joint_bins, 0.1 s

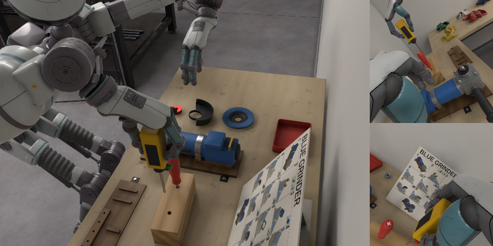R joints 22 107 39 106 98 -73 27, 669 -468 298, 0 3 -100, 100 3 0, 35, tips 22 30 153, 34 86 154, 9 86 154. L joints 136 40 -79 105 122 -59 -26, 651 -51 221, -1 -20 -98, 2 98 -20, 86, tips 21 -5 153, 34 -111 155, 9 -111 154. Torso joints 274. Base. Camera 908 -952 817, -25 72 -65, 96 25 -9

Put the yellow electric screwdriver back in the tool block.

127 125 126 131 124 130 130 43 128 128 128 128 128 128 128 128 128 128 128 128 128 128 128 128 185 128 128 128 128 128 128 128 128 128 128 128 128 128
